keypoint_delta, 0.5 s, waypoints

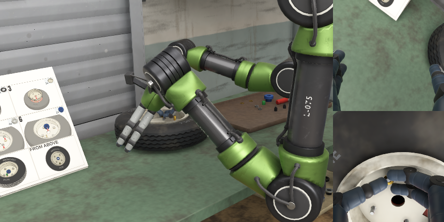R -29 450 1439, 1 99 14, 94 3 -35, 1, tips 0 -10 129, 12 6 131, -12 10 131. L -84 353 1049, -46 81 37, 37 -20 91, 126, tips 0 75 146, 12 -74 146, -12 -74 146. Base. Camera 505, -1 29 96, 100 4 0

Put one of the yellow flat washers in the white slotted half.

R499502500504500498496499502t500501500i500501500m500499500 Lt500499500i500500500m500500500 B500500500
